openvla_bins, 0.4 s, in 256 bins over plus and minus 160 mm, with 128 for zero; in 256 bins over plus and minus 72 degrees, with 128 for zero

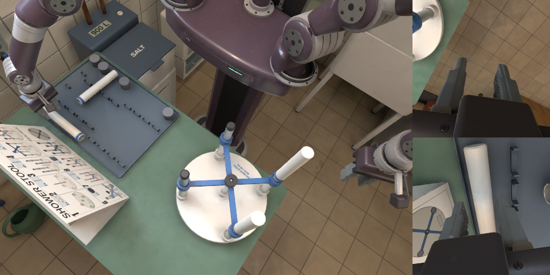R -544 -95 966, -12 41 91, 56 -73 40, 38. L 372 101 697, -10 42 90, 96 27 -2, 36. Base. Camera 968, 10 -42 -90

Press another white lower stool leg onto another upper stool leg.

127 128 132 128 130 130 104 128 128 128 128 128 128 99 128 128 128
